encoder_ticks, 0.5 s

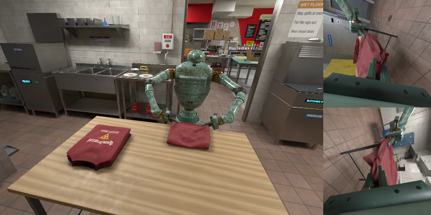R joints 95 36 -125 72 -145 -49 -23, 600 -105 813, 18 93 -33, 8 32 94, 9. L joints 91 38 -116 71 -4 49 -41, 602 113 812, 17 -92 -35, -7 34 -94, 8. Torso joints 234. Base. Camera 1670 -41 1467, -89 -16 -43, -19 98 2
3132,2457,630,2866,394,1486,1786,9,3082,2483,732,2852,1997,2607,1584,8,234,0,0,2048

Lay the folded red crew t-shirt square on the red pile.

3170,2457,608,2870,423,1447,1918,5,3121,2486,711,2859,2013,2641,1687,4,234,0,0,2048
